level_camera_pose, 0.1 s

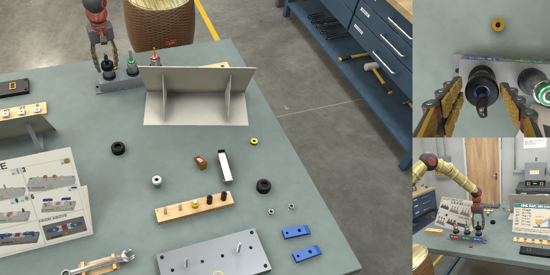R -370 1022 1244, 0 100 -1, 92 0 39, 59. Base. Camera 1146, 3 76 64, 100 -4 0
R408755561500600499592500539059 B500500500

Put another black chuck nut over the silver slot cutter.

R407754561
